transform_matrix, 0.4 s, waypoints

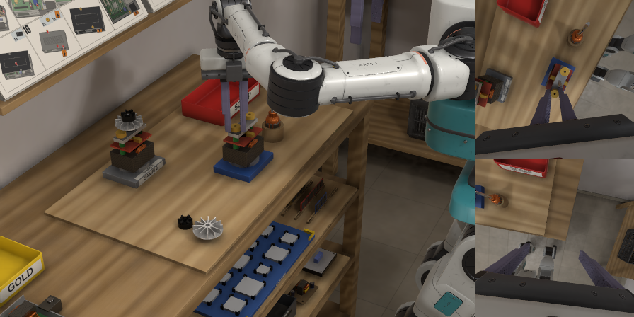R 355 -153 204, 0 0 -100, 0 -100 0, 128. L 486 263 127, 0 0 -100, -87 -49 0, 20. Base. Camera -198 1517 955, 40 -74 -54, -89 -46 -3
right matrix: 1.000 -0.001 0.000 0.355 -0.001 -1.000 0.000 -0.153 0.000 0.000 -1.000 0.204; gripper: 0.128
left matrix: 0.492 -0.870 0.001 0.486 -0.870 -0.492 0.000 0.263 0.000 -0.001 -1.000 0.127; gripper: 0.020
base: 0.000 0.000 0.000

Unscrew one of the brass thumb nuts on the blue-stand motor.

right matrix: 1.000 -0.001 0.000 0.355 -0.001 -1.000 0.000 -0.153 0.000 0.000 -1.000 0.205
left matrix: 0.987 -0.162 0.000 0.486 -0.162 -0.987 0.000 0.263 0.000 0.000 -1.000 0.127; gripper: 0.011
